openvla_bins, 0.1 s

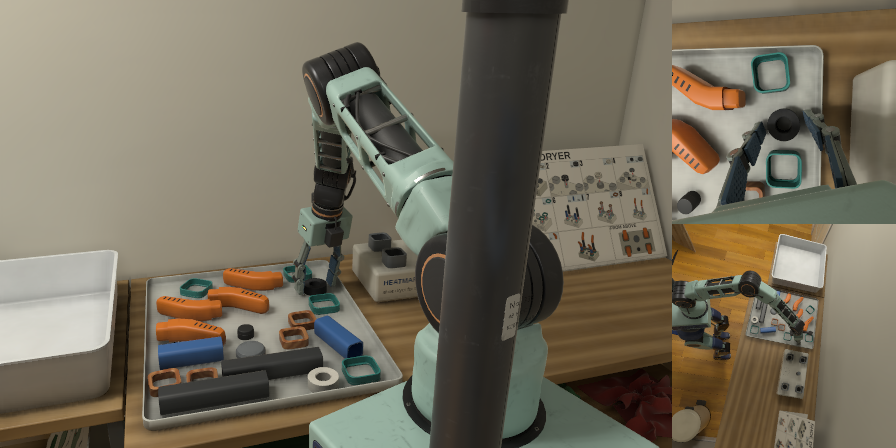R -44 126 1297, -14 82 55, 86 -17 48, 68. Base. Camera 608, 1 -94 -35

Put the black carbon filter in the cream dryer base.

128 128 128 128 128 128 52 128 128 128
